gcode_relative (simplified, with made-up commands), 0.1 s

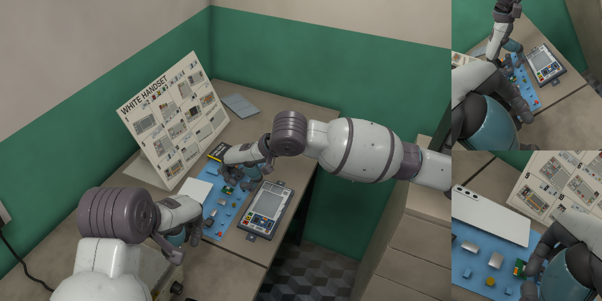R 664 -492 40, -1 1 -100, 100 -8 -1, 0, tips 24 43 133, 27 73 135, 9 54 93. L 641 -190 154, 0 0 -100, -2 100 0, 30, tips 21 -33 153, 30 -83 155, 6 -83 154. Base. Camera 368 145 786, 35 -66 -66, -88 -47 0

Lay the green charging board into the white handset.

T1 G91 G1 X9.1 Y-4.2 Z-1.4 A0.0 B0.0 C0.0 S0.2
